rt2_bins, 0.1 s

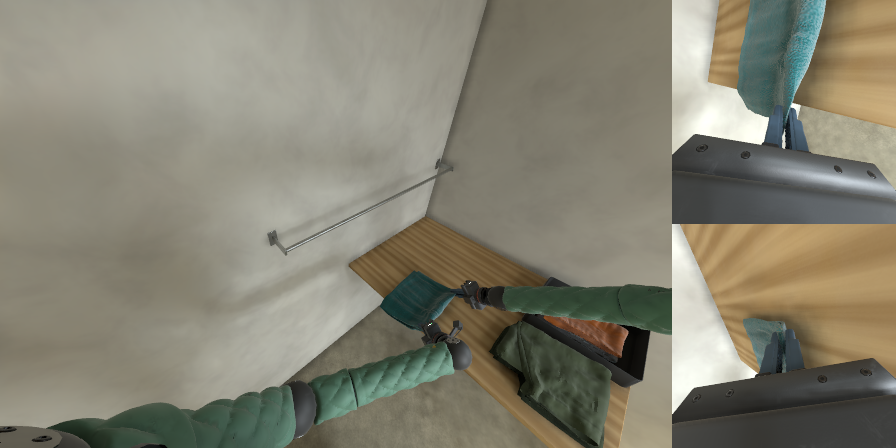R 844 -436 825, 55 45 -70, -47 -52 -71, 7. L 655 -265 824, 72 23 -65, -47 -52 -71, 6. Base. Head 9 37. Camera 150 4 1705, 78 12 -61, 15 -99 -1

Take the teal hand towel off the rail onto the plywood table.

0 125 124 125 128 128 128 238 125 124 125 128 128 128 240 128 128 128 128 128
